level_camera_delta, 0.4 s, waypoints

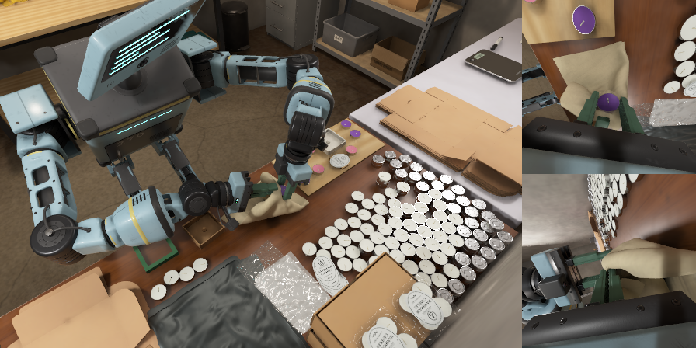R 18 682 536, 92 25 32, -24 97 -8, 3. L 51 694 544, -20 98 -7, 34 1 -94, 36. Base. Camera 789, -1 76 65, 100 2 0

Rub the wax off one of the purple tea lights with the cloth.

R501500500500500500501 L507497507494531499495
